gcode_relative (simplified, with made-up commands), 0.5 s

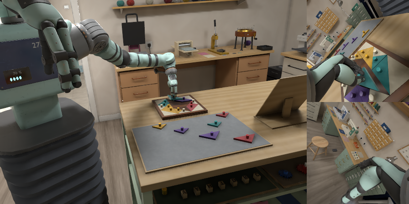R 502 -43 443, 0 0 -100, 100 0 0, 81, tips 13 -10 103, 18 89 104, 3 90 105. L -33 681 58, 1 1 -100, -90 43 0, 2, tips 13 -31 104, 20 -42 104, 6 -49 106. Base. Camera 829 -135 522, -73 57 -39, 64 77 -6

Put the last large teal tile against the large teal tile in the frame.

T2 G91 G1 X-1.2 Y-1.1 Z-5.7 A0.0 B-0.1 C0.5 S0.0
